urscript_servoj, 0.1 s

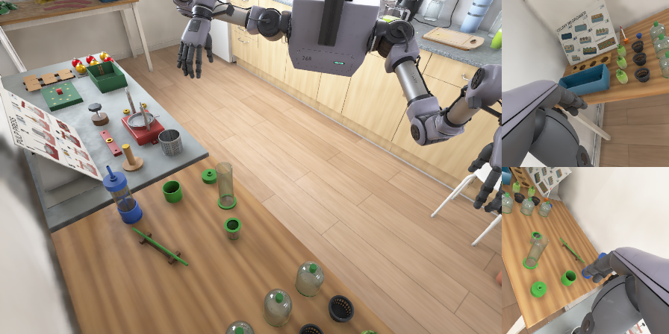R joints 30 96 122 -88 80 -147, 372 -358 358, 0 0 -100, 100 0 0, 96, tips 15 -12 123, 26 105 124, 5 106 125, -16 106 122, -40 102 103. L joints 53 27 97 28 -112 3, 592 425 296, 0 0 -100, -100 0 0, 96, tips 15 12 123, 26 -105 124, 5 -106 125, -16 -106 122, -40 -102 103. Torso joints 557. Base. Camera 1151 76 762, -67 -23 -70, -33 94 0
servoj([0.5236, 1.6838, 2.1354, -1.5415, 1.4049, -2.5708]) # right
rq_move(0) # right
set_thumb([0.015, -0.012, 0.123]) # right
set_index([0.026, 0.105, 0.124]) # right
set_middle([0.005, 0.106, 0.125]) # right
set_ring([-0.016, 0.106, 0.122]) # right
set_little([-0.040, 0.102, 0.103]) # right
servoj([0.9230, 0.4729, 1.6871, 0.4914, -1.9533, 0.0565]) # left
rq_move(0) # left
set_thumb([0.015, 0.012, 0.123]) # left
set_index([0.026, -0.105, 0.124]) # left
set_middle([0.005, -0.106, 0.125]) # left
set_ring([-0.016, -0.106, 0.122]) # left
set_little([-0.040, -0.102, 0.103]) # left
set_torso([0.557])
set_base([0.000, 0.000, 0.0000])

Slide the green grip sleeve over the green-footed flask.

servoj([0.5283, 1.6776, 2.1333, -1.5443, 1.4148, -2.5748]) # right
servoj([0.9202, 0.4728, 1.6909, 0.4926, -1.9516, 0.0596]) # left
set_base([0.007, 0.040, -0.0682])
